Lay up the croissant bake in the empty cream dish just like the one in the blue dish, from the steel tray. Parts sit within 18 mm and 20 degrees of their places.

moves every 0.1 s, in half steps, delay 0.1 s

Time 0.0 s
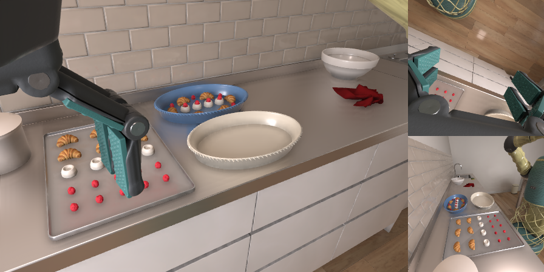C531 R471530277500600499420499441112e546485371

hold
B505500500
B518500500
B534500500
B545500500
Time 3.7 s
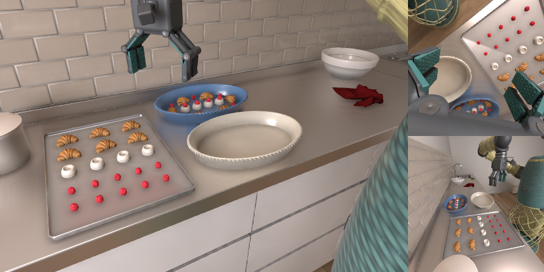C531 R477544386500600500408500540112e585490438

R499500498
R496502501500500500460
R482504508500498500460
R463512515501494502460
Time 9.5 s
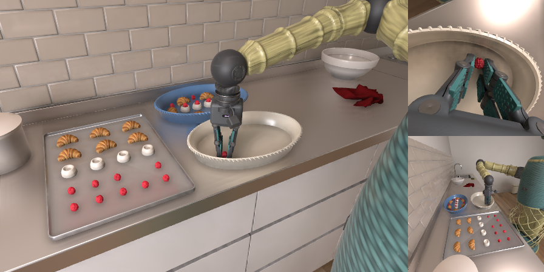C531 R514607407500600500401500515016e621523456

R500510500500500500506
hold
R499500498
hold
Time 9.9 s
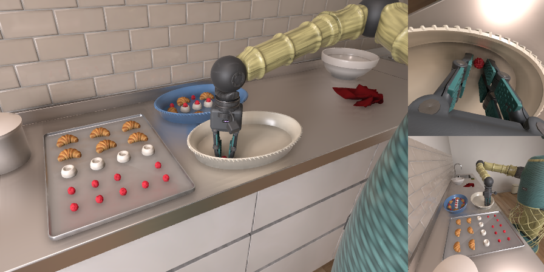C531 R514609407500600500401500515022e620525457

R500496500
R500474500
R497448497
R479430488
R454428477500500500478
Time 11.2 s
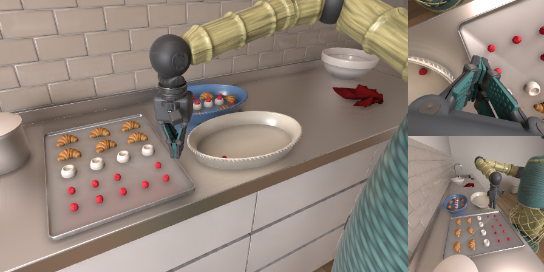C531 R480595390501600500401501515001e582516448

R487524494
hold
hold
R502522499
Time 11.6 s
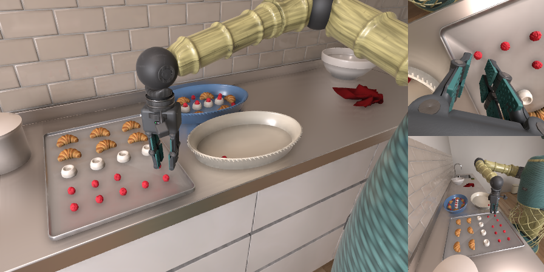C531 R475600387500600500401500515026e577519447

R503544501
R500550500
R500540500
R502524499
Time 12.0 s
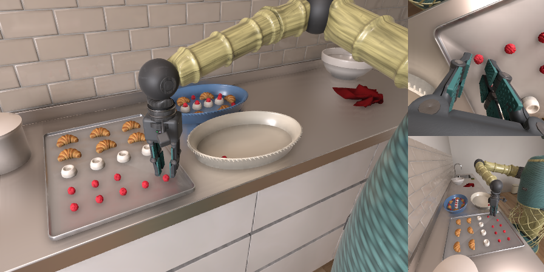C531 R475607387500600500401500515026e576522447

R500510500
hold
hold
R499500498500500500490
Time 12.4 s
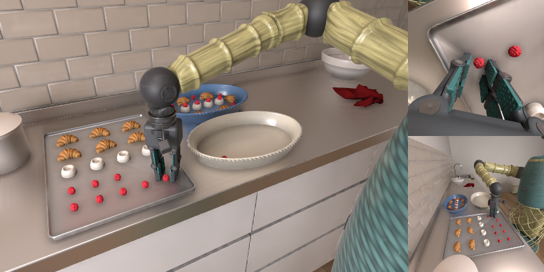C531 R475610387500600500401500515026e575524448

hold
hold
hold
R500494500
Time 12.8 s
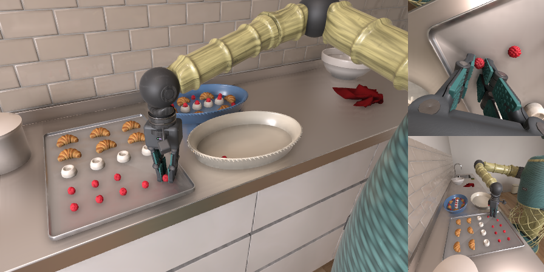C531 R475610387500600500401500515016e575524448

R500474500
R505448503500498500500
R528430514500492500500
R554430528500488500500
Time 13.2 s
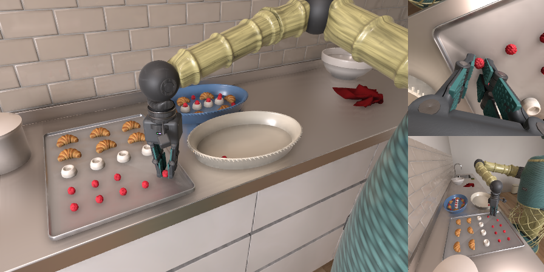C531 R475605388500600500401500515016e577521447

R577446541500484500500e592484522
R593468549500484500500
R600486553499484498500
R600494553499482498500
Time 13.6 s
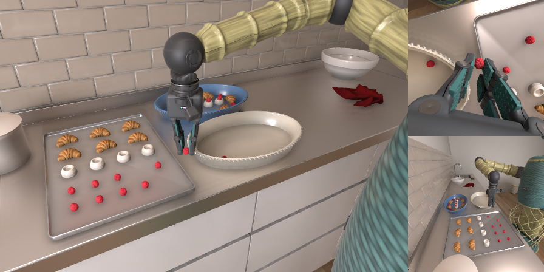C531 R490593396499600500400499504016e596516452

R598500553499482498500
R601502554499484498500e623516509
R603502554499484498500e623520503
R602500552501484497500e621522497
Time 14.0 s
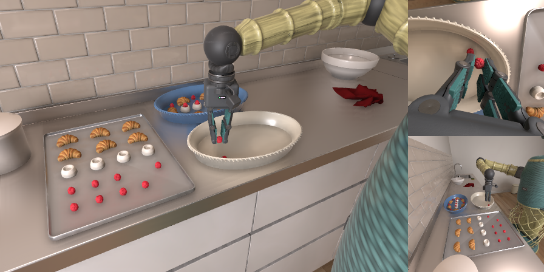C531 R512593408499600500400499491016e622518455

R600500553501484497500e619522489
R598500553499482498500e619524483
R598502553499482498500e621526478
R598504553499484498500e615526472
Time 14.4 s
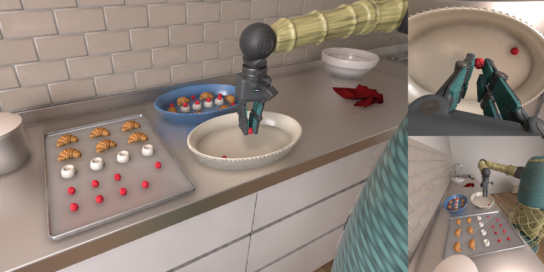C531 R533593419499600500402499479016e649523453

R597510549501484497500e609530467
R589512546501486497500
R567518536499488498500
R544522523500492500500
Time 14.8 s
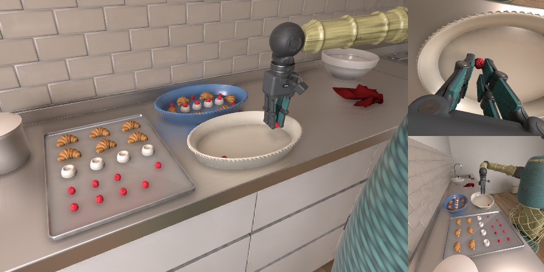C531 R554594431499600500405499467016e673529446

R518516511
R505506503501498497500
hold
hold
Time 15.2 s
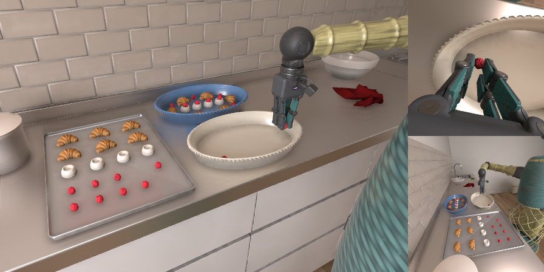C531 R560598434499600500407499464016e680532444

hold
hold
R497498499
hold
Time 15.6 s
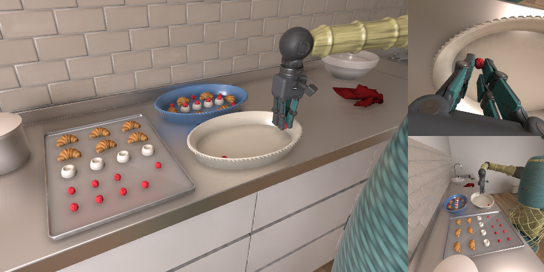C531 R560598434500600500407500463016e679532444

hold
hold
R500524500
R499550498
R499556498
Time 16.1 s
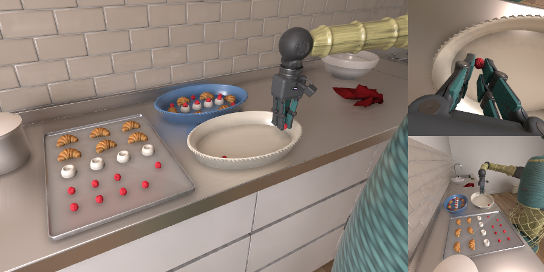C531 R559599434500600500407500463016e679532444

R501546497
R501526497
R499510498501500502506
hold
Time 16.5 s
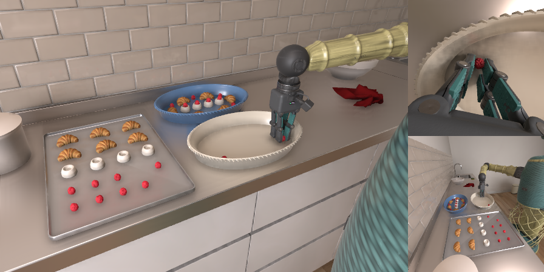C531 R560609434500600500407500463016e678535445

hold
hold
R500496500
R500476500
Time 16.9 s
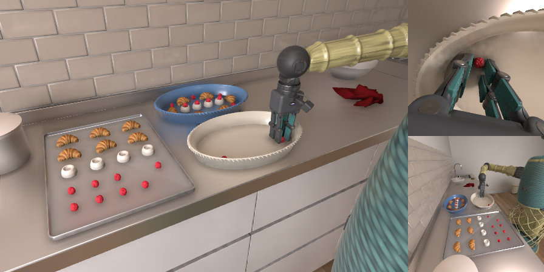C531 R560609434499600500407499463022e679535445

R495452497e497488499
R478432493e483480506
R458430487500500500478
R431448477
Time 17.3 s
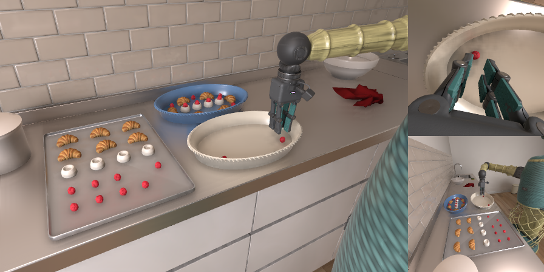C531 R557598433499600500407499463022e678533445

R409472468
R397488465
R397494465e381478530
R397498465e382486525
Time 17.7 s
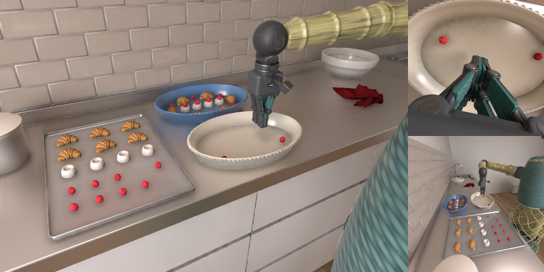C531 R538593426500600500407500463000e658525451

R397500465e382486519
R397500465e386486513
R397500463e384490508
R397500463
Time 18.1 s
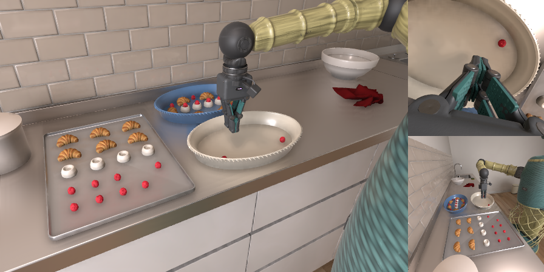C531 R516593418500600500407500464000e633521455

R397500465
R400500466
R400502466501500502526
R397504465e394504485
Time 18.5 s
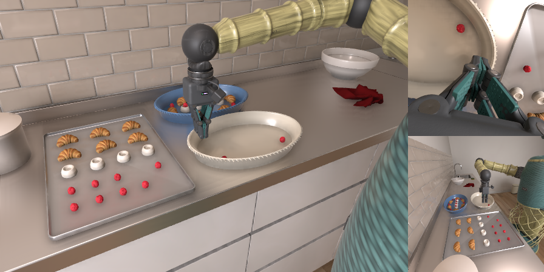C531 R494593410500600500407500464000e608519454

R399508464e394508481
R402514468e399510477
R412520471e412512477
R436526479e437514483
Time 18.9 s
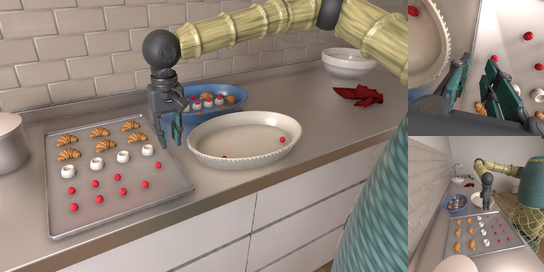C531 R473595403500600500407500463026e585520450

R465530489e463518491
R487520498
R498506501
hold
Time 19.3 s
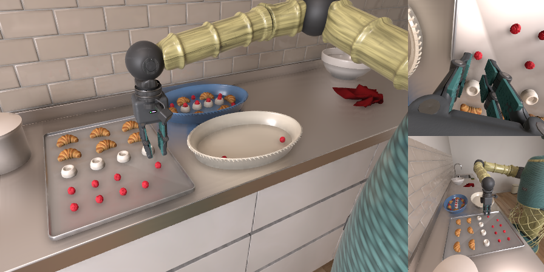C531 R466600401500600500407500463026e575523447

hold
R500522500
R500544500
R500550500
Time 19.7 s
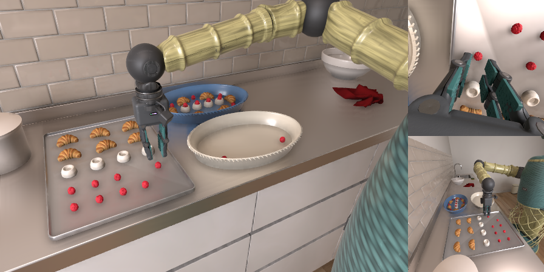C531 R466603400499600500407499463026e575524448

R500540500
R500524500
R500510500
hold
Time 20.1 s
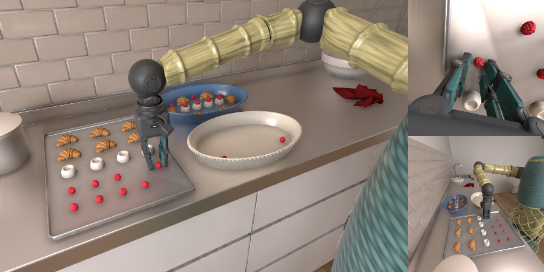C531 R466610401499600500407499463026e574528448

hold
R500500500502500499490
hold
hold
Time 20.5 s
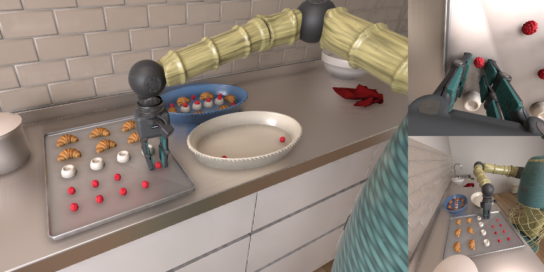C531 R466610401500600501407500463020e574528448

hold
R499486498
R499464498
R513444500
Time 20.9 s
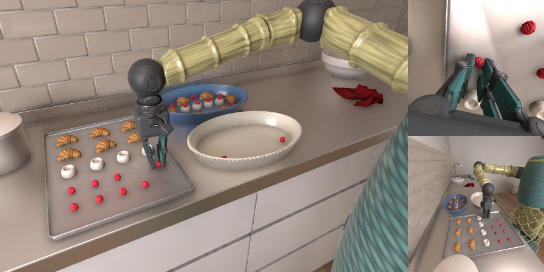C531 R466608401500600501407500463016e574527448

R535430505
R561436511e565474516
R583454514e583482520
R598476515
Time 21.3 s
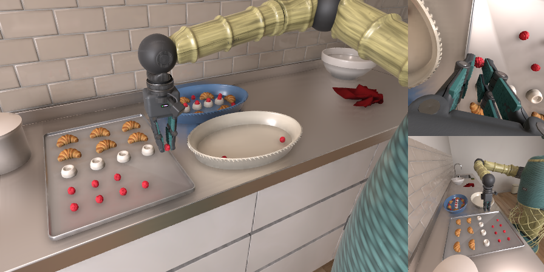C531 R475595402499600501407500463016e582520449

R603486516
R603492516
R604498515
R603502516
